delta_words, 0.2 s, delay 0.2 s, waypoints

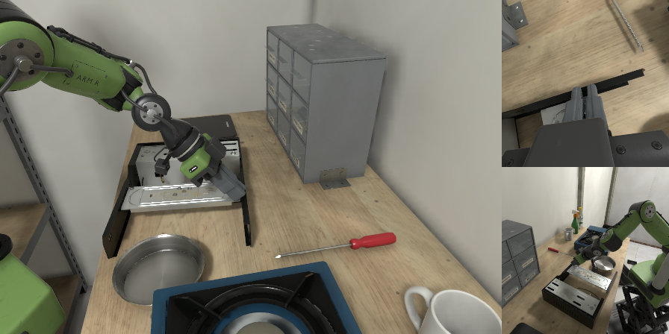R -38 397 538, 64 77 -3, -5 0 -100, 7. Camera 1335, -1 54 84, 100 2 0

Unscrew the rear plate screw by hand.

R right 0 ccw 18 close 7
